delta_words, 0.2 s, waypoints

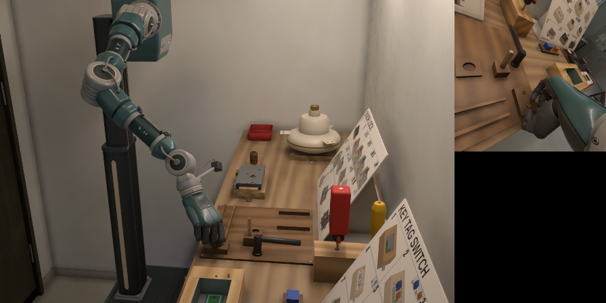R -58 678 1149, -1 100 1, 59 2 -80, 10, tips 17 29 107, 18 64 108, 6 43 75, -10 40 66, -22 39 60. Base. Camera 693, -1 35 94, 100 2 0

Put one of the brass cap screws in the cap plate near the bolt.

R left 1 down 2 near 2 open 1t500500500i500500500m500501500r500499500l500500499 B500500500
